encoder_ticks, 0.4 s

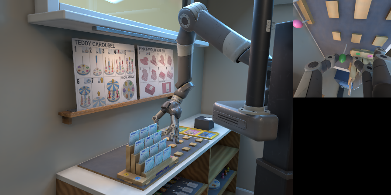R joints -41 49 -34 115 -81 -67 -69, 509 245 118, -8 52 -85, -81 -54 -25, 17, tips 0 -20 175, 30 104 173, 0 20 178, -30 94 176. Torso joints 802. Base. Camera -671 697 478, 94 -30 -14, -30 -95 3
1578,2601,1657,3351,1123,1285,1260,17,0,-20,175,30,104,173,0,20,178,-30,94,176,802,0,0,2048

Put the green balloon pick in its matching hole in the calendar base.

1512,2572,1661,3432,1105,1293,1169,2,0,-11,172,30,108,170,0,5,172,-30,94,176,801,0,0,2048
